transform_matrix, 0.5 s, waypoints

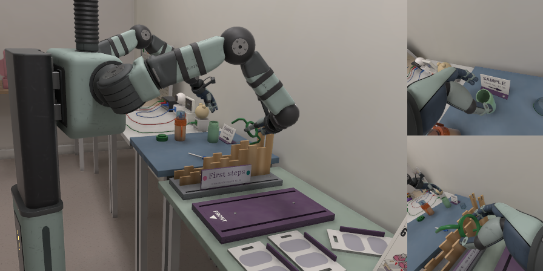R 544 -187 204, -23 84 -49, 97 20 -12, 50, tips 13 9 104, 20 72 106, 5 71 105, -8 36 46. L 719 273 162, 27 -37 -89, -73 -68 6, 58, tips 12 -4 105, 20 -75 106, 5 -75 105, -8 -34 56. Base. Camera -279 -1056 516, 56 78 -28, 82 -57 5
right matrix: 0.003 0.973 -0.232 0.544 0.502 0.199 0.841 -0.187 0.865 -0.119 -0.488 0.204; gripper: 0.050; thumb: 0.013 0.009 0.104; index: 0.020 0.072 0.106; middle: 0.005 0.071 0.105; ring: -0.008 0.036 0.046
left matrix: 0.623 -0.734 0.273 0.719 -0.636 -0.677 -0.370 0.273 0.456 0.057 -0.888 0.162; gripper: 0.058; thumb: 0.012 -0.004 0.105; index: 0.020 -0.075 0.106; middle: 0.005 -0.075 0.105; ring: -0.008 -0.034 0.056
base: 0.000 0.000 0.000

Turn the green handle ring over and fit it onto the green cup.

right matrix: -0.271 0.954 -0.126 0.549 0.630 0.275 0.727 -0.201 0.728 0.118 -0.675 0.201; gripper: 0.036; thumb: 0.014 0.027 0.102; index: 0.019 0.064 0.106; middle: 0.005 0.062 0.104; ring: -0.008 0.036 0.047
left matrix: 0.672 -0.685 0.282 0.730 -0.630 -0.729 -0.268 0.284 0.389 0.003 -0.921 0.131; thumb: 0.013 -0.004 0.105
